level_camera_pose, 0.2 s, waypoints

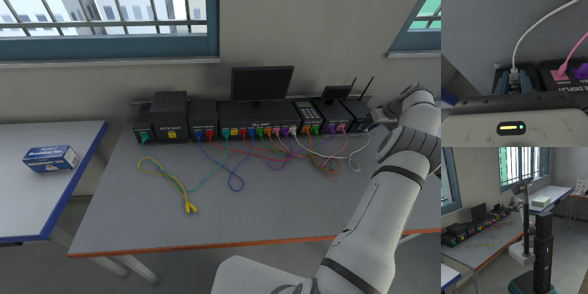R 661 547 653, -2 93 37, -100 0 -7, 24. Base. Head 17 46. Camera 603, 0 72 70, 100 0 0
R665637413498593537400500493024 B500500500 E500500

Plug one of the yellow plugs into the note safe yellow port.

R662629409497594535400500490024
